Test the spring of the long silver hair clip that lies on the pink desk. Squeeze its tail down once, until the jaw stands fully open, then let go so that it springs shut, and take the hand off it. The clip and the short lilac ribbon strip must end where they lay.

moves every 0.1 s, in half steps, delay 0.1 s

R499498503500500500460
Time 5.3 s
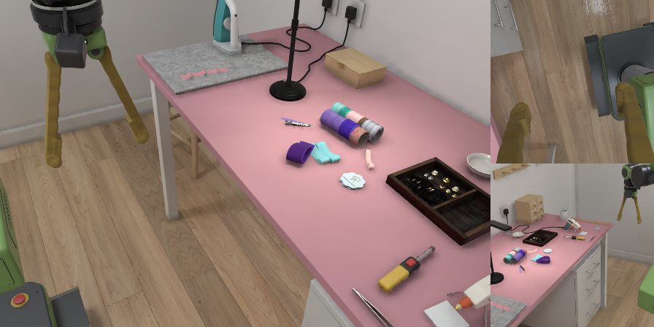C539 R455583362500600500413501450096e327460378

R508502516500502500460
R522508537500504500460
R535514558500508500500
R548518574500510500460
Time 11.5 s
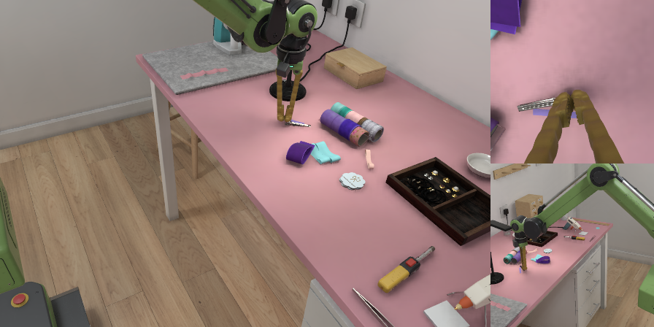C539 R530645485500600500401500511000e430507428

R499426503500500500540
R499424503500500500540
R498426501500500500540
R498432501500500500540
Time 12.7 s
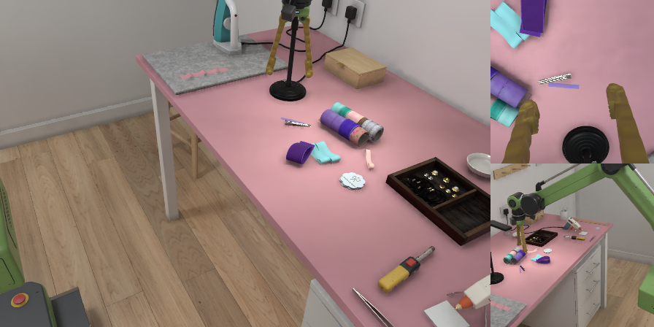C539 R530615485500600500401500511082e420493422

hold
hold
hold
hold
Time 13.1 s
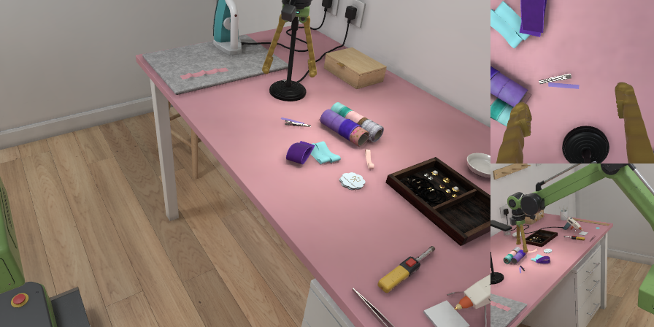C539 R530615485500600500401500511096e420493422

hold
hold
hold
hold
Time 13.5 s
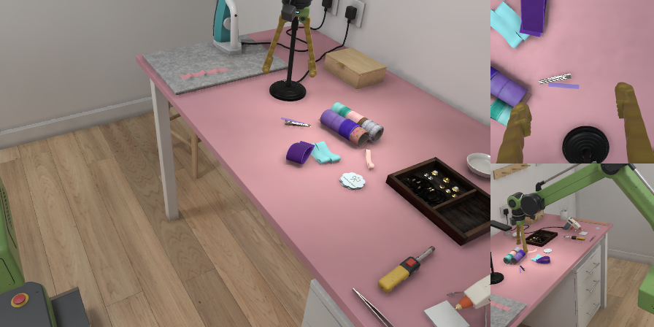C539 R530615485500600500401500511096e420493422

hold
hold
hold
hold
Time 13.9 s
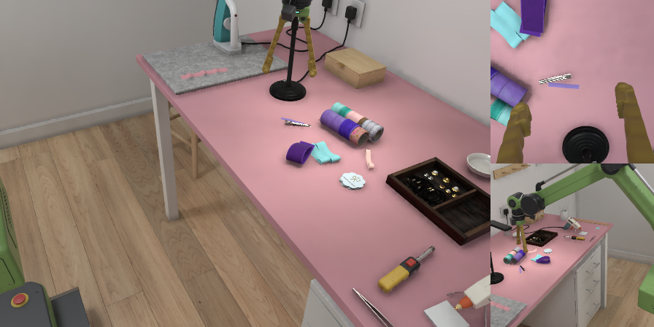C539 R530615485500600500401500511096e420493422

done
